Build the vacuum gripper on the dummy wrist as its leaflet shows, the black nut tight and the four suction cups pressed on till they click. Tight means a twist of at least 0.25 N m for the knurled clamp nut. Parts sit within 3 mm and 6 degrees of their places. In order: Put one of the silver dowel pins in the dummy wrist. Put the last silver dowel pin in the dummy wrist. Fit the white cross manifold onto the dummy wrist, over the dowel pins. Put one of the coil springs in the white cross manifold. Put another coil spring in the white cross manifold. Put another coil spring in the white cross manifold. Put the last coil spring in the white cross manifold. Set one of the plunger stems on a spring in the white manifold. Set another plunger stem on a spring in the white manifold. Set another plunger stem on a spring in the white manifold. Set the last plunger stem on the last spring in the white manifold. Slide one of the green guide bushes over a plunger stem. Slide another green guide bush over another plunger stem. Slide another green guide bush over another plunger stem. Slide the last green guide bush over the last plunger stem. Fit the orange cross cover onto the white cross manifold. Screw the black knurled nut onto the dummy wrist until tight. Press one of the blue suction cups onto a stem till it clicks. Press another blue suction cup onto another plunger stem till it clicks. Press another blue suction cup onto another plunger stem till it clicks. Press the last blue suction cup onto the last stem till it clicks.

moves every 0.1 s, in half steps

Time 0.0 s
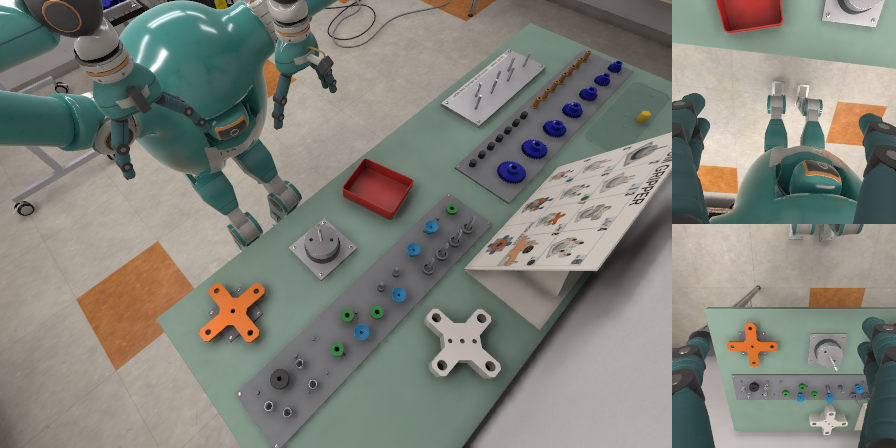C560 R421607350501600500568499573126t500425646i512574647m488574647e351567332 L476623392499600500432500427126t500575645i512426647m488426647e521577451

hold
B504501495
B514505483
B527509466
B540513451
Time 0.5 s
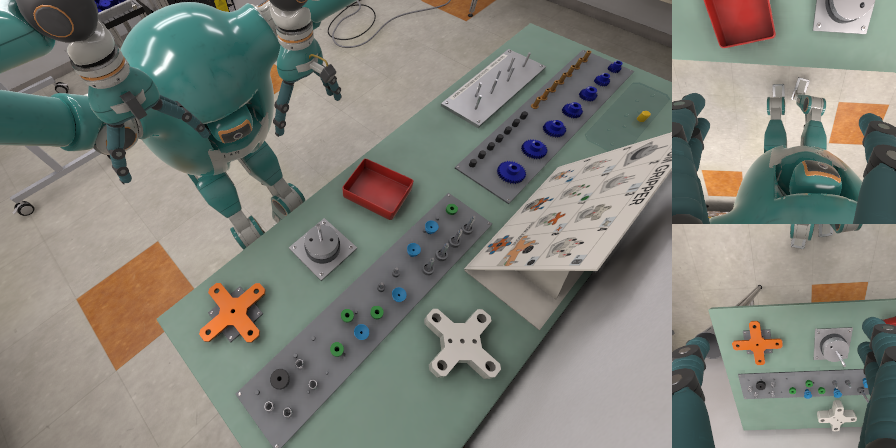C560 R421607346501600500573499568126t500425646i512574647m488574647e351567332 L479622383499600500427500432126t500575645i512426647m488426647e526577443

B550515440
B555517434
B557517431
B554516434
B548514441
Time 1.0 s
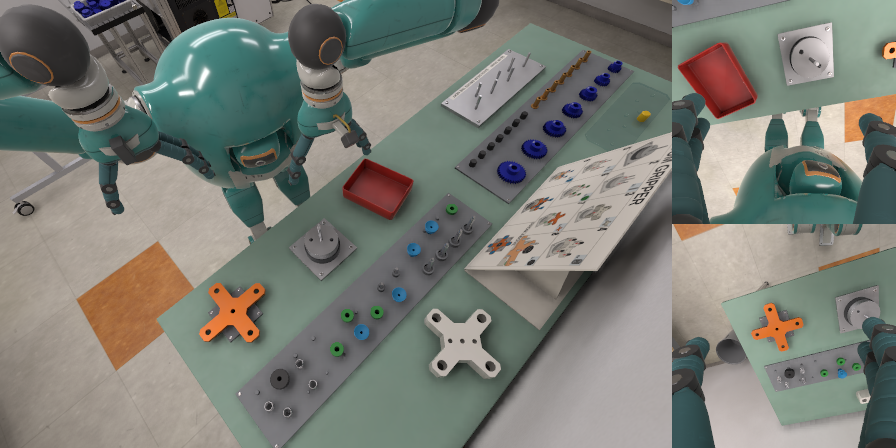C560 R425607327501600500588499548126t500425646i512574647m488574647e352567332 L490623349499600501412500452126t500575645i512426647m488426647e549577397

B538511453
B526508468
B512504484
hold
hold
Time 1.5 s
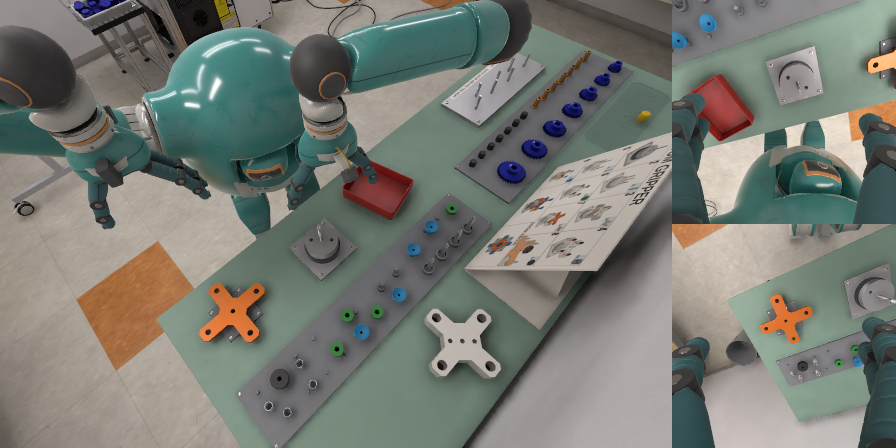C560 R424607320501600500591499541126t500425646i512574647m488574647e352567332 L491623337499600501409500459126t500575645i512426647m488426647e555577375

hold
hold
hold
hold
hold
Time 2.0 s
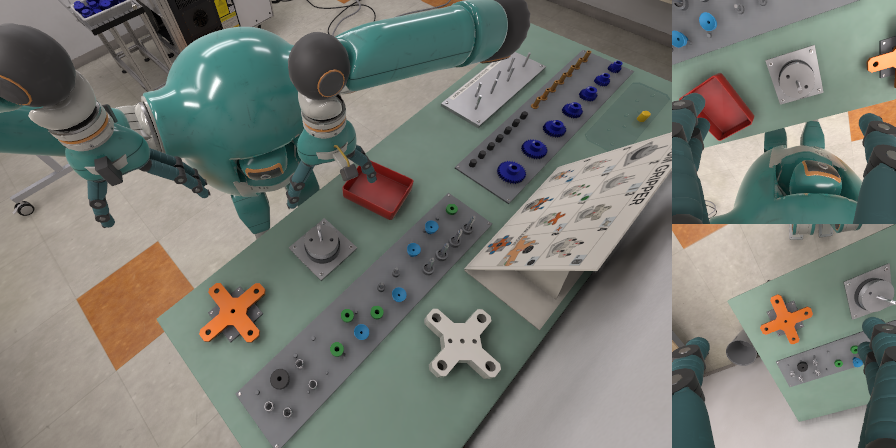C560 R424607321501600500591499541126t500425646i512574647m488574647e352567332 L491623338499600501409500459126t500575645i512426647m488426647e555577376

L508512497500496500500t500494500i500506500m500506500
L519528491500492498500t500488500i500512500m500512500
L534550487499488496500t500488500i500512500m500512500
L545566482499484496500t500490500i500511500m500511500
L553578479499480494500t500493500i500511500m500511500
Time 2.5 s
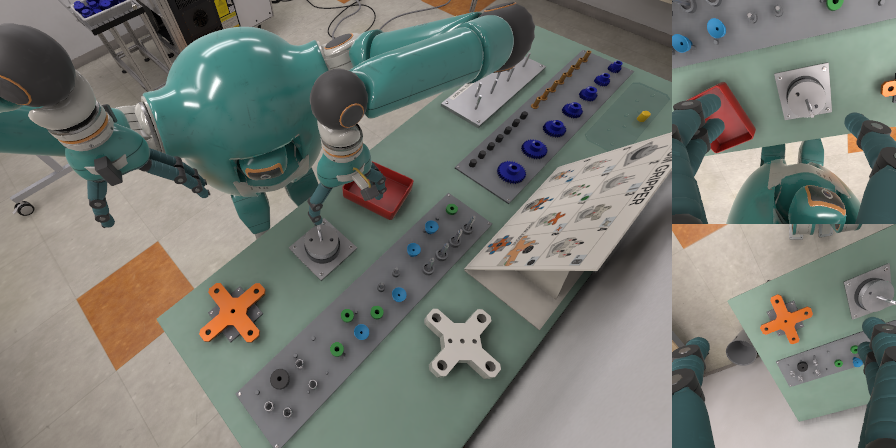C560 R424607321501600500591499541126t500425646i512574647m488574647e352567332 L499635334502600501414502449104t500561646i512440647m488440647e559582376

L560584476499480494500t500495500i500511500m500511500e527534512
L560584476497480494500t500495500i500511500m500511500
L558584476497478494500t500494500i500511500m500511500
L558586476499478494500t500493500i500511500m500511500
L558586478499478494500t500492500i500511500m500511500
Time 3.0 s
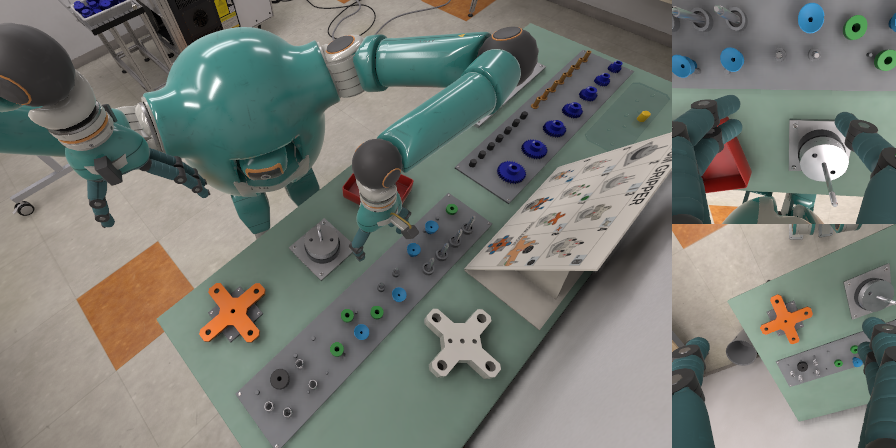C560 R424607321501600500591499541126t500425646i512574647m488574647e352568332 L515659328508600501426506433079t500553646i512457647m488457647e566593378

L553580479499480494500t500491500i500512500m500512500
L545572482499482494500t500491500i500512500m500512500e507528495
L530556488501488496500t500491500i500512500m500512500e503518494
L515536494500492498500t500491500i500505500m500505500
L506518497t500489500i500506500m500506500
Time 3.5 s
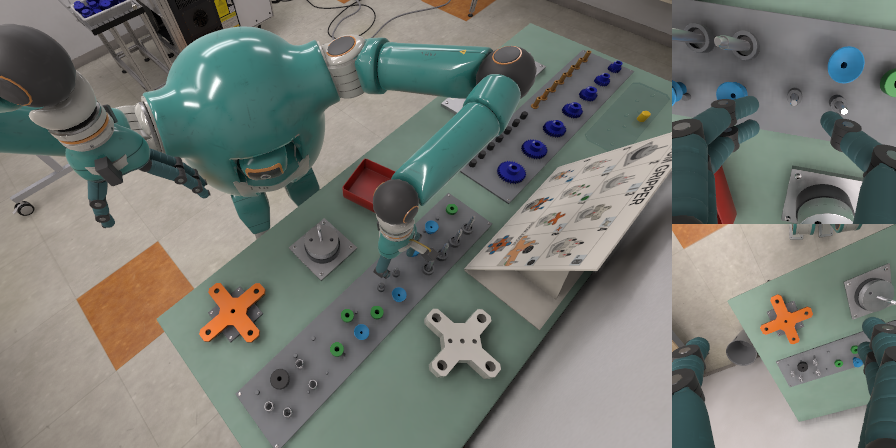C560 R424607321501600500591500541126t500425646i512574647m488574647e352567332 L524674325511599502435509424052t500540646i512471647m488471647e568600377

Lt500488500
Lt500495499i500502499m500502499
Lt500491498i500508498m500508498
Lt500496500i500501500m500501500
Lt500491498i500506499m500506499
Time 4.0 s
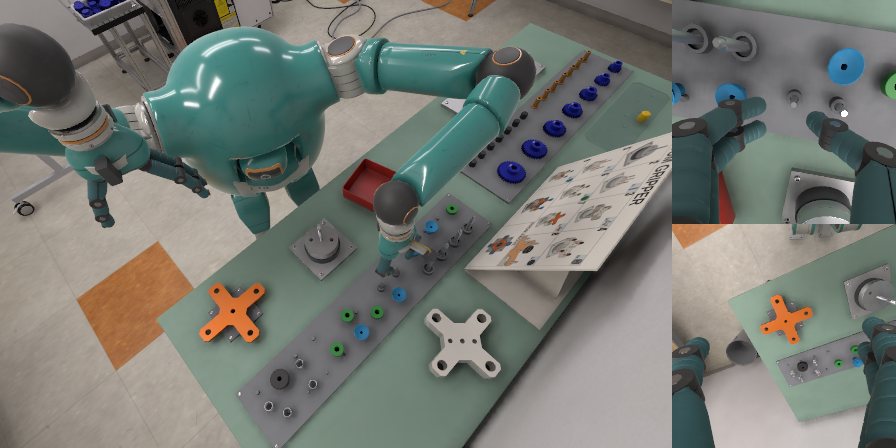C560 R424607321501600500591499541126t500425646i512574647m488574647e352567332 L524674324511599502435509424034t500528645i512477646m488477646e568600377

Lt500483495i500511497m500511497
Lt500500501i500498500m500498500
L500502500t500501502i500501501m500501501
L498510498498500498500t500501503i500500502m500500502
L495520495i500503501m500503501
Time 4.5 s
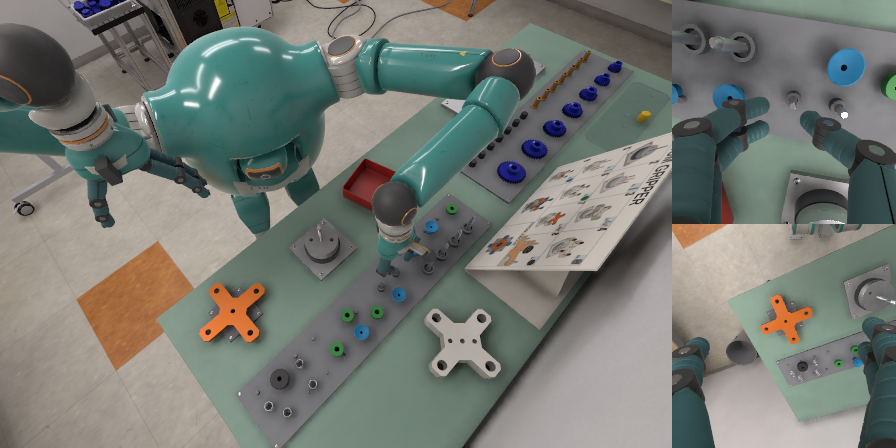C560 R424607321501600500591499541126t500425646i512574647m488574647e352567332 L524675324512599501435509424024t500521646i512481646m488481646e568601377

L495526493t500495500i500504500m500504500
L495526493500500498500t500495500i500505500m500505500
L496522497t500495500
L500514500t500495500i500504500m500504500
L500508500t500495500i500505500m500505500
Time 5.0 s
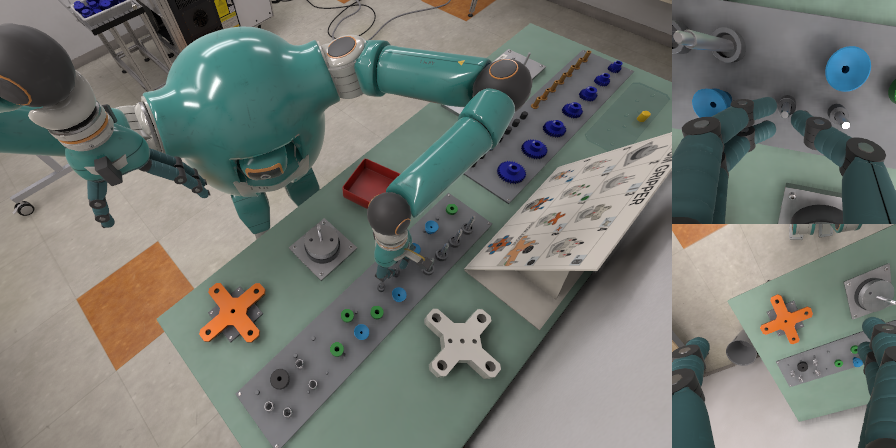C560 R424607321501600500591499541126t500425646i512574647m488574647e352567332 L523681323513599501435510424011t500514645i512486646m488486646e567604374

Lt500495500
L500500500t500495500i500505500m500505500
Lt500495500i500505500m500505500
Lt500495500i500505500m500505500
Lt500500499i500500499m500505500
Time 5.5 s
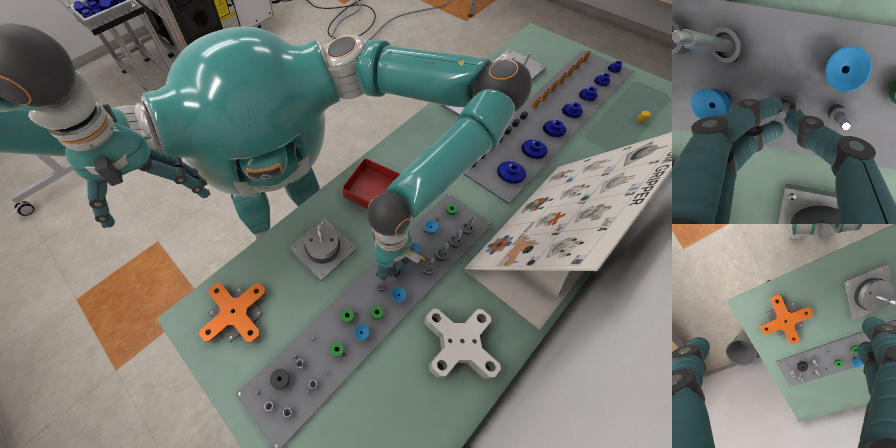C560 R424607321501600500591499541126t500425646i512574647m488574647e352567332 L523681323513599501435510424000t500509646i512490647m488493647e567604374

Lt500497498i500503498m500501499
Lt500494497i500506497m500502498
R498500500t500504500i500496500m500496500 L500498500t500492497i500507498m500503498
R487502494500496500500t500512500i500488500m500488500 L500488500i500507498
R469504488500492500500 L498476500
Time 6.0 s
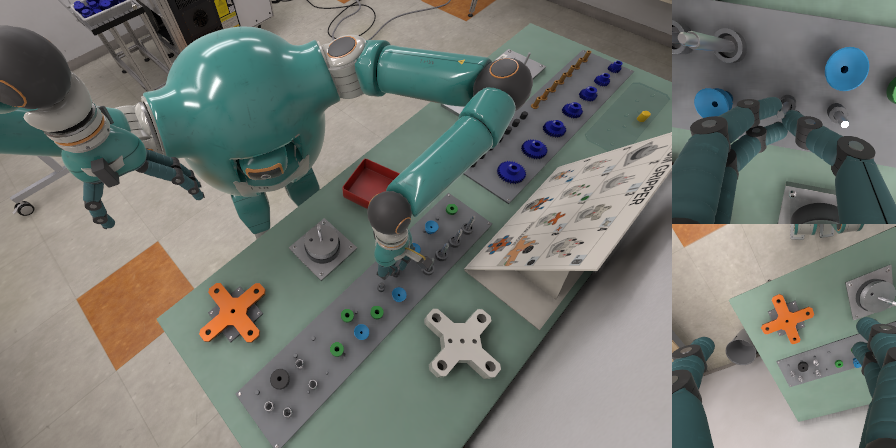C560 R422608320501600500590499543116t500432646i512566647m488566647e351568332 L523679323513599501435510424000t500507645i512490647m488496645e567603374

R446506480502486500500t500510499i500489499m500489499 L485466506i500508497
R427506472502480500500t500507499i500490499m500490499 L466458511500496500500
R414508466502478500500t500506500i500489500m500489500 L447444517500492500500
R412510465502476500500t500506500i500488500m500488500 L436438521500490502500e476462485
R437508475502482500500t500506500i500487500m500487500 L451454517e479466489
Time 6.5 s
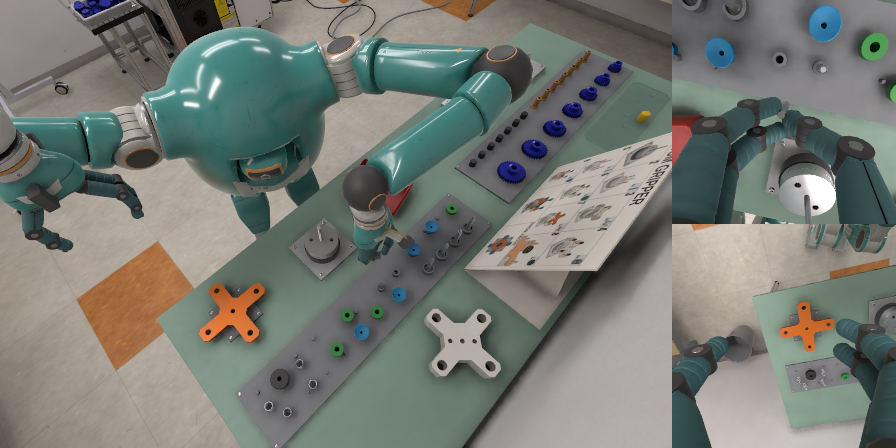C560 R403610313501600502582498557092t500442646i512552647m488552647e337582329 L513667327513599501439509421000t500507645i512490647m488496645e563597373

R463504487500490500500t500507500i500488500m500488500 L474472511500496500500e487482492
R479500491t500508500i500488500m500488500 L485484506502496500500e493494493
R481500491500496502500t500509500i500488500m500488500 L485486506e495494495
R481502491500494502500t500509500i500488500m500488500 L483484504500498500500e493492495
R479502493500494500500t500509500i500488500m500488500e488502510 L483482504500498500500e492488497
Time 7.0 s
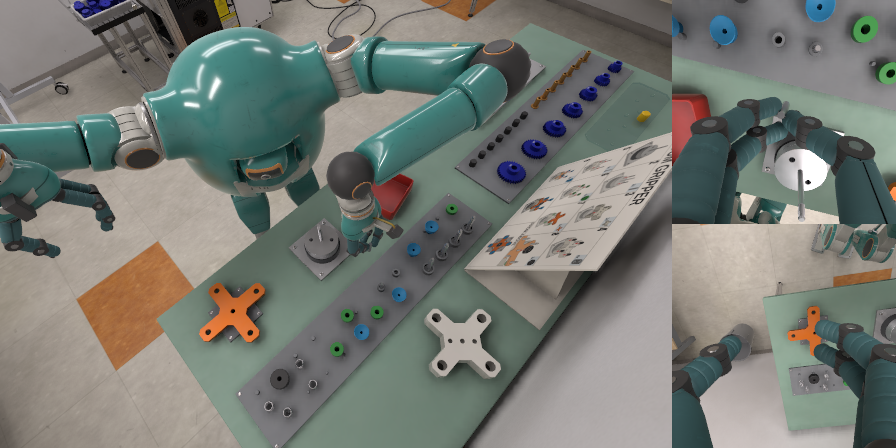C560 R395611310501600502577498563060t500455646i512532647m488532647e333588329 L507661329513599502442509419000t500507645i512490647m488496645e561593371

R479502493500496500500t500509500i500495500m500495500e485498518 L485484506500498500500
R479502491500494500500t500512500i500495500m500495500e485498520 L485486506500498500500
R477502491500494500500t500512500e488500516 L485486506500498500500
R475502490500494500500t500505500i500499500m500499500e487500518 L481482505500496500500
R473504490500494500500t500508498i500492498m500492498e487498522 L479478507
